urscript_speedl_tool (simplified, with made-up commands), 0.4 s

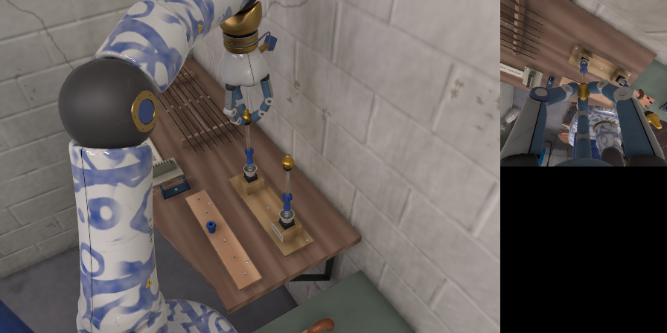R -34 483 633, -1 100 0, 42 0 -91, 15, tips 0 -17 145, 14 7 145, -13 6 145. Camera 699, -4 70 71, 100 5 0

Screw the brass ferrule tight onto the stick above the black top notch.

speedl(in_tool([0.001, 0.000, -0.002, -0.01, 0.00, 0.48]), a=5)
rq_move(255)
set_thumb([-0.003, -0.006, 0.006])
set_index([-0.001, -0.005, -0.001])
set_middle([0.013, 0.022, 0.004])
